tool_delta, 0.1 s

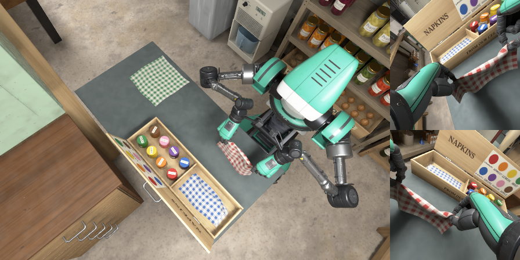R 211 1127 396, 10 99 -10, -71 0 -71, 0, tips 16 39 124, 16 55 124, 7 44 67, -10 42 59, -21 41 53. L 341 1130 271, -7 99 10, 80 -1 60, 0, tips 16 -53 121, 16 -67 124, 6 -45 63, -10 -43 56, -22 -42 51. Base. Camera 1264, 4 93 37, 100 -5 0

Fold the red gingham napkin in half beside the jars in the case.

R506518472499500496500t499501499i500498499m500500500r500500500l500500499 L499484470500498504500t501493497i501510497m500500500r500500500l501501500 B500500500
